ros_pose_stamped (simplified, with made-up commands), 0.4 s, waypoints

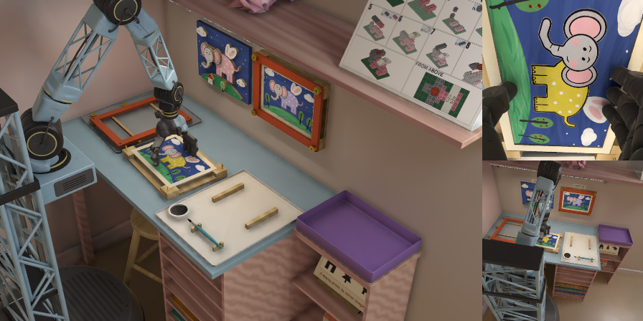R 537 -28 53, 0 0 -100, 100 -7 0, 126, tips 0 -75 175, 30 73 178, 0 73 178, -30 73 178. Base. Camera -567 -1776 1482, 52 63 -58, 77 -64 0
pose: {position: {x: 0.5368, y: -0.0284, z: 0.0533}, orientation: {x: -0.730, y: -0.683, z: 0.002, w: 0.001}}
gripper: {position: 0.1256}
thumb: {thumb_x: 0.0000, thumb_y: -0.0754, thumb_z: 0.1755}
index: {index_x: 0.0303, index_y: 0.0728, index_z: 0.1781}
middle: {middle_x: 0.0000, middle_y: 0.0735, middle_z: 0.1782}
ring: {ring_x: -0.0303, ring_y: 0.0729, ring_z: 0.1779}
base: {forward: 0.0000, left: 0.0000, turn_left: 0.000}

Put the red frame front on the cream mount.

gripper: {position: 0.1156}
thumb: {thumb_x: 0.0000, thumb_y: -0.0705, thumb_z: 0.1760}
index: {index_x: 0.0303, index_y: 0.0676, index_z: 0.1780}
middle: {middle_x: 0.0000, middle_y: 0.0686, middle_z: 0.1781}
ring: {ring_x: -0.0303, ring_y: 0.0672, ring_z: 0.1779}
base: {forward: -0.0001, left: 0.0000, turn_left: 0.000}
